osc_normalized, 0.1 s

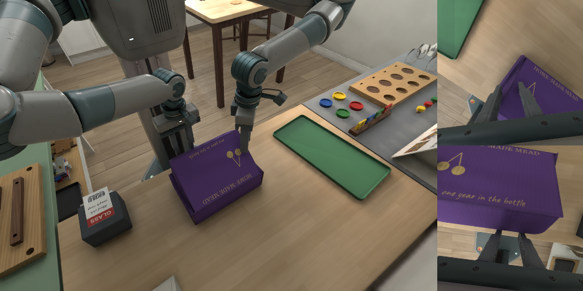R 399 -62 119, 0 0 -100, 0 -100 0, 40. L 509 111 151, 1 0 -100, 70 -71 0, 41. Base. Camera 877 -192 674, -58 32 -75, 53 85 -5

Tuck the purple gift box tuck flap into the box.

[0.024, -0.001, -0.028, 0.000, 0.000, 0.000, 0.38, -0.004, -0.003, -0.012, 0.005, 0.010, 0.005, 0.37, 0.000, 0.000, 0.000]
